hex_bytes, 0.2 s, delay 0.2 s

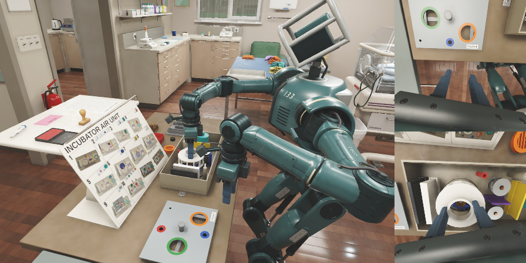R -17 521 854, 0 100 0, -2 0 100, 50. L 99 475 554, 0 100 0, 42 0 91, 37. Base. Camera 630, 1 45 89, 100 -2 0

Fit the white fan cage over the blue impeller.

8008018C8800800800964800800800800800800A8C800800800
